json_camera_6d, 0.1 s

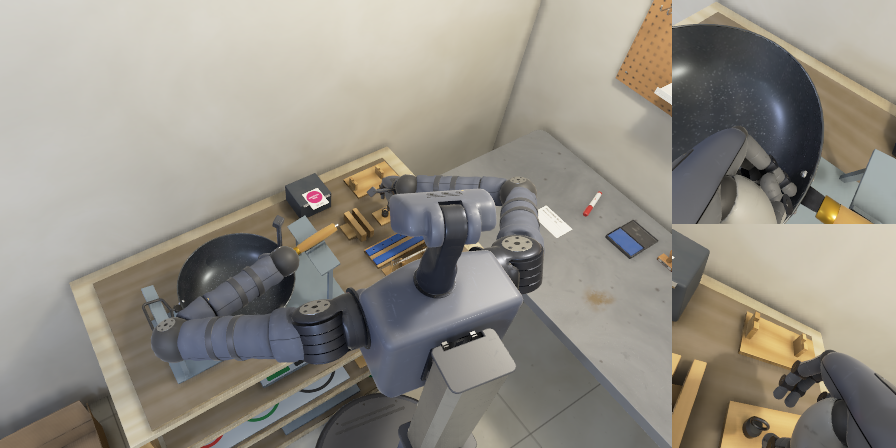R 169 -74 1831, -3 59 81, -19 -80 58, 34, tips 15 22 125, 24 72 125, 6 72 125, -10 40 66, -21 39 59. L -144 103 1557, 40 6 92, 91 -15 -38, 0, tips 21 -44 80, 17 -50 125, 6 -44 74, -10 -40 66, -22 -39 60. Base. Camera 1478, 2 -62 -78
{"right": {"position": [0.169, -0.074, 1.831], "rotation": [-0.982, 0.135, -0.134, -0.189, -0.795, 0.576], "gripper": 0.034, "thumb": [0.015, 0.022, 0.125], "index": [0.024, 0.072, 0.125], "middle": [0.006, 0.072, 0.125], "ring": [-0.010, 0.040, 0.066], "little": [-0.021, 0.039, 0.059]}, "left": {"position": [-0.144, 0.103, 1.557], "rotation": [-0.118, -0.986, 0.117, 0.911, -0.154, -0.383], "gripper": 0.000, "thumb": [0.021, -0.044, 0.080], "index": [0.017, -0.050, 0.125], "middle": [0.006, -0.044, 0.074], "ring": [-0.010, -0.040, 0.066], "little": [-0.022, -0.039, 0.060]}, "base": [0.000, 0.000, 0.000]}

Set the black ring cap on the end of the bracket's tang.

{"right": {"position": [0.167, -0.062, 1.845], "rotation": [-0.982, 0.132, -0.132, -0.185, -0.796, 0.577], "gripper": 0.034, "thumb": [0.015, 0.022, 0.125], "index": [0.024, 0.072, 0.125], "middle": [0.006, 0.071, 0.126], "ring": [-0.010, 0.040, 0.067], "little": [-0.021, 0.039, 0.059]}, "left": {"position": [-0.144, 0.103, 1.557], "rotation": [-0.118, -0.986, 0.117, 0.911, -0.154, -0.383], "gripper": 0.000, "thumb": [0.021, -0.044, 0.080], "index": [0.017, -0.050, 0.125], "middle": [0.006, -0.044, 0.074], "ring": [-0.010, -0.040, 0.066], "little": [-0.022, -0.039, 0.060]}, "base": [0.000, 0.000, 0.000]}
